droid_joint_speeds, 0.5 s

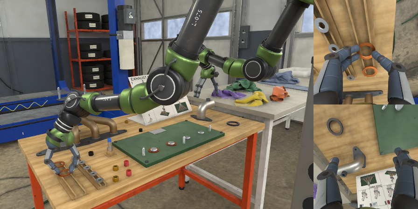R joints 1 19 87 -42 -108 -94, 566 -301 183, 0 0 -100, 17 98 0, 126, tips 0 -75 146, 12 74 147, -12 74 147. L joints 26 18 63 -35 -57 -119, 535 505 33, 0 0 -100, 27 96 0, 28, tips 0 23 146, 12 -23 147, -12 -22 147. Torso joints 690. Base. Camera -249 706 453, 76 -60 -25, -63 -78 -1

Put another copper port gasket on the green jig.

[0.00, 0.00, 0.00, 0.00, 0.00, 0.00, 0.00, 0.000, 0.000, 0.000, 0.000, 0.000, 0.000, 0.000, 0.000, 0.000, 0.00, -0.04, 0.19, 0.05, -0.13, -0.10, 0.90, 0.000, -0.025, -0.009, 0.000, 0.024, -0.006, 0.000, 0.018, -0.005, 0.000, 0.000, 0.000, 0.000]
